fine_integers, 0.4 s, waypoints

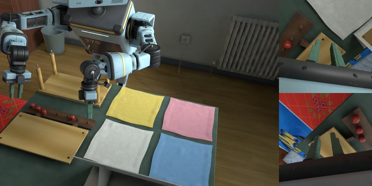R 695 -187 119, 38 -5 -92, -79 50 -36, 25. L 688 188 119, 33 9 -94, 78 53 33, 25. Base. Camera 1453 595 981, -74 -18 -65, -29 96 7
69495,-18665,11883,-13845,24409,-3447,2521,68786,18803,11924,13676,25183,3513,2516,0,0,0

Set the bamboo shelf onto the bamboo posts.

74027,-18764,9595,-16633,22198,-4231,2067,73423,19759,9678,16456,22770,4263,2063,17,16,3
